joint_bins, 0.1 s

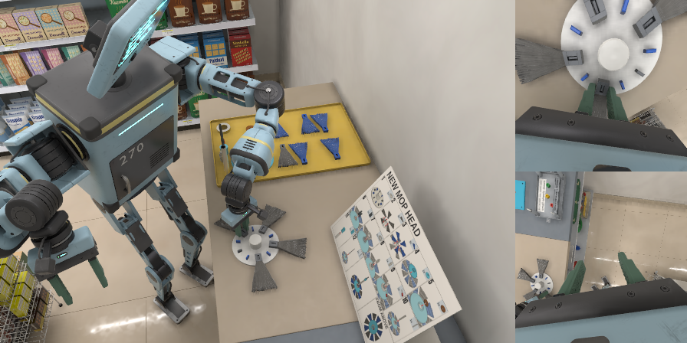R joints 134 73 -87 111 -90 104 -121, 437 -423 356, 32 -14 -94, -39 -92 0, 60. L joints 103 16 -107 94 -95 72 72, 442 35 25, -1 0 -100, -12 -99 1, 22. Torso joints 478. Base. Camera 966 -489 1073, -44 53 -73, 80 60 -5

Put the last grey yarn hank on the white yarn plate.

128 128 128 128 128 128 128 140 134 135 131 137 132 133 125 52 128 128 128 128
